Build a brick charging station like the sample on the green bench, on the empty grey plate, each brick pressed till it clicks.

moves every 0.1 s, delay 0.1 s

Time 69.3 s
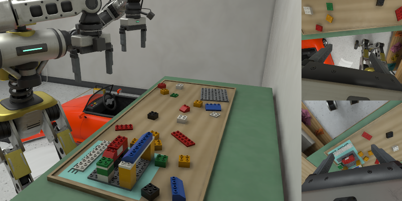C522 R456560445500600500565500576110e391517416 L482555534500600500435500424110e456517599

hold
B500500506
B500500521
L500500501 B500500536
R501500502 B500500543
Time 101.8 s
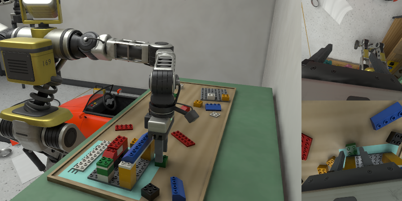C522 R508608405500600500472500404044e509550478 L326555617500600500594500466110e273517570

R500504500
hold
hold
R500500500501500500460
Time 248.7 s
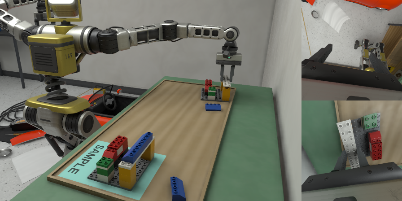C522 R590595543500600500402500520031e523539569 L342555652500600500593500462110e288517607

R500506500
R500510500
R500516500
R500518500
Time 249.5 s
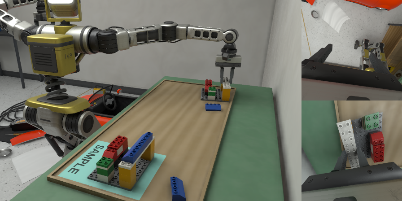C522 R590597543501600500402501520031e523540570 L342555652500600500593500462110e288517607

hold
hold
R500502500500500501513
hold
hold
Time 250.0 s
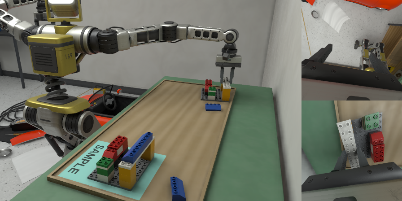C522 R590597543500600500402500520043e523540569 L342555652500600500593500462110e288517607

hold
R499497499
R498487497500497500500
R496476493500491500500
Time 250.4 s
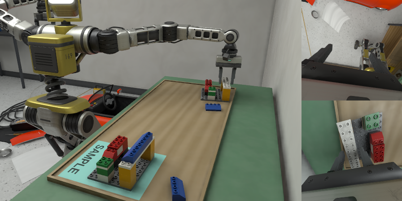C522 R590597543500600500402500520044e523540569 L342555652500600500593500462110e288517607

R491478484500480500500
R486488476501471500500
R484496472500467500500
R484498471500466500500
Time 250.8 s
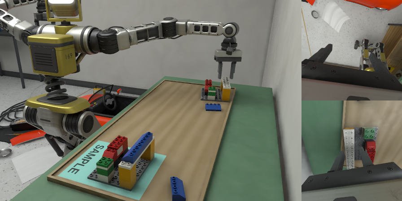C522 R585589535500600500401500488044e522534569 L342555652500600500593500462110e288517607

R484500472500465500500
R484502471500465500500
R484504472500466500500e502499495
R484506472500466500500
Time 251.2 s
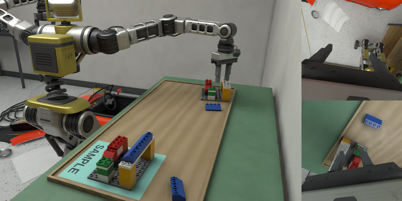C522 R578589523500600501419500442044e522532567 L342555652500600500593500462110e288517607

R485509471499465500500
R485511471499465500500
R484514472500466500500
R484519473500467500500
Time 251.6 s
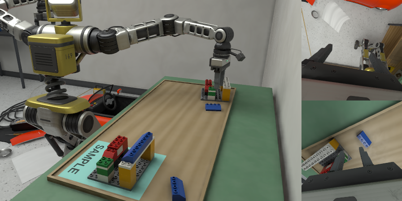C522 R572593511500600500457500410044e524531563 L342555652500600500593500462110e288517607

R487525477500472500500
R491528484500480500500
R496520492500489500500
R499510497
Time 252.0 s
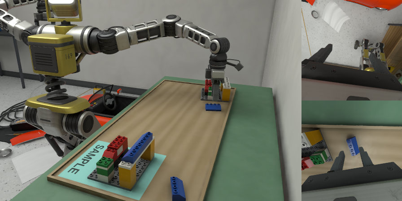C522 R567602503500600501489501401044e525532560 L342555652500600500593500462110e288517607

R500503500499499500500
hold
hold
R500510500
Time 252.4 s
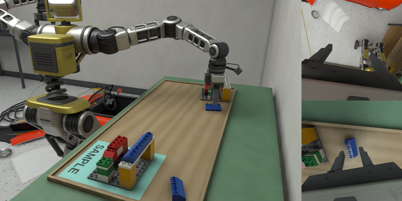C522 R567605502500600500493500400044e525533559 L342555652500600500593500462110e288517607

R500519500
R500520500
R500513500
R500506500
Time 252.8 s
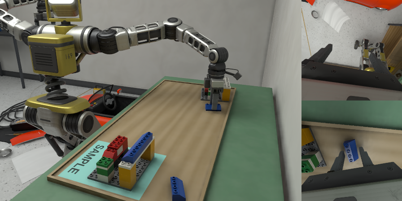C522 R566612502500600500493500400044e526536558 L342555652500600500593500462110e288517607

R500502500
hold
R500500500500501500460
R500500500500501500460
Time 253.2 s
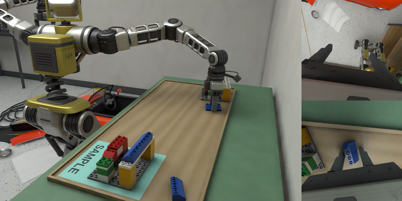C522 R566613502500600500493500400044e526536558 L342555652500600500593500462110e288517607

R500500500500500500465
hold
hold
hold
R501484502500502500500
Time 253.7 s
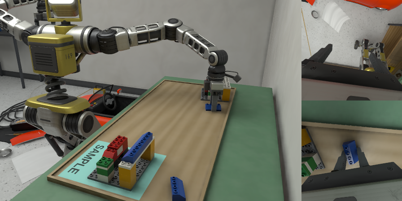C522 R566613502500600500492500400031e526536558 L342555652500600500593500462110e288517607

R503468505500505500500
R507459514500514500500
R512461523500523500500
R516468531500530500500
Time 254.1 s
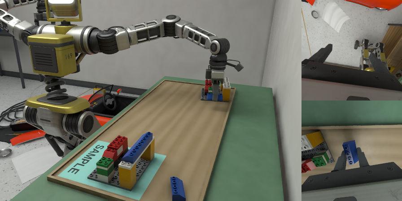C522 R569599506500600500478500402031e525532561 L342555652500600500593500462110e288517607

R516477533500533500500
R517484534500534500500
R517488534501534500500
R517492534501535500500
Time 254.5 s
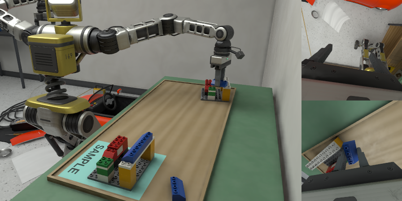C522 R576590520500600499436500423031e522531568 L342555652500600500593500462110e288517607

R517495534500535500500
R517497534500535500500
R517499534501534500500
R517501533501534500500
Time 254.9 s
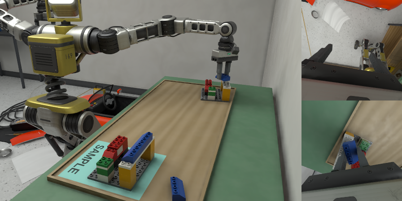C522 R583588534500600500407500464031e521533571 L342555652500600500593500462110e288517607

R517504533500534500500
R515506530500531500500
R512508524500525500500
R508508515501516500500
